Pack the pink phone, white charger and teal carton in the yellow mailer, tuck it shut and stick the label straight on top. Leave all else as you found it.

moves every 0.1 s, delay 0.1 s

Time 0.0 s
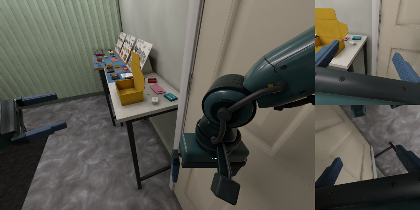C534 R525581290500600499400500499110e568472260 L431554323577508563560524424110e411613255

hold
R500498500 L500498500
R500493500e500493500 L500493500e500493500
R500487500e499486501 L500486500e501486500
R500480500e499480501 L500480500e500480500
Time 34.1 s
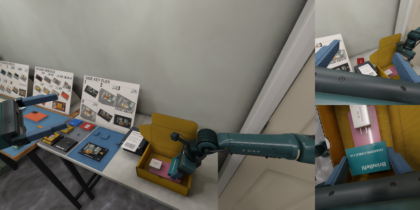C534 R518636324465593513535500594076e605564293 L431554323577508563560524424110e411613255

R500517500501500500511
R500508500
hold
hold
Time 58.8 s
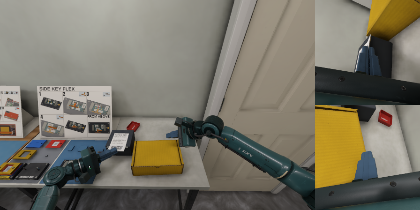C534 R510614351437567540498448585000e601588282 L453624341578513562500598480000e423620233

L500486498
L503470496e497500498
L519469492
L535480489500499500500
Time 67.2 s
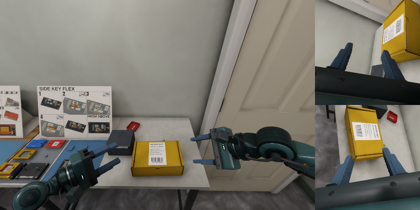C534 R530598320437567539497447585060e626570257 L464599320574514565500598479060e411612213

hold
hold
hold
hold
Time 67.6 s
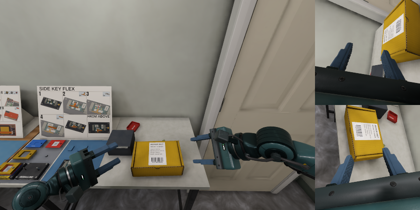C534 R530598320437567539497447585060e626570257 L464599320574514565500598479060e411612213

done
